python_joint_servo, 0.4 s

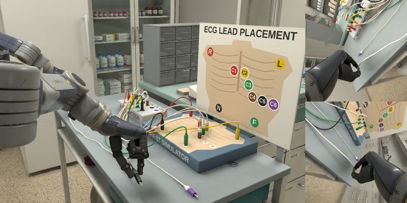R joints 82 97 -103 140 39 -79 58, 359 -330 67, 1 -46 -89, 100 2 0, 1, tips 15 35 124, 16 58 126, 7 44 67, -10 42 59, -21 40 53. L joints 83 102 -97 143 47 -73 56, 353 303 85, 5 41 -91, -99 11 0, 1, tips 14 -35 124, 16 -57 126, 7 -44 67, -10 -42 60, -21 -41 54. Torso joints 526. Base. Camera 108 -844 422, 48 82 -31, 86 -51 -1
right.servo_j([1.428, 1.698, -1.798, 2.437, 0.674, -1.372, 1.016])
right.gripper.move(0.001)
right.move_thumb(0.015, 0.035, 0.124)
right.move_index(0.016, 0.058, 0.126)
right.move_middle(0.007, 0.044, 0.067)
right.move_ring(-0.010, 0.042, 0.059)
right.move_little(-0.021, 0.040, 0.053)
left.servo_j([1.455, 1.782, -1.688, 2.488, 0.826, -1.281, 0.971])
left.gripper.move(0.001)
left.move_thumb(0.014, -0.035, 0.124)
left.move_index(0.016, -0.057, 0.126)
left.move_middle(0.007, -0.044, 0.067)
left.move_ring(-0.010, -0.042, 0.060)
left.move_little(-0.021, -0.041, 0.054)
torso.move(0.526)
base.move(0.000, 0.000, 0.000)

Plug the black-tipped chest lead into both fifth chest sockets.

right.servo_j([1.599, 1.774, -1.326, 2.348, 1.290, -1.273, 0.744])
right.gripper.move(0.000)
right.move_thumb(0.014, 0.042, 0.122)
right.move_index(0.017, 0.050, 0.124)
right.move_ring(-0.011, 0.041, 0.059)
right.move_little(-0.021, 0.040, 0.054)
left.servo_j([1.412, 1.784, -1.243, 2.321, 1.363, -1.348, 0.785])
left.gripper.move(0.000)
left.move_thumb(0.015, -0.044, 0.121)
left.move_index(0.017, -0.048, 0.123)
left.move_middle(0.007, -0.044, 0.065)
left.move_ring(-0.010, -0.043, 0.058)
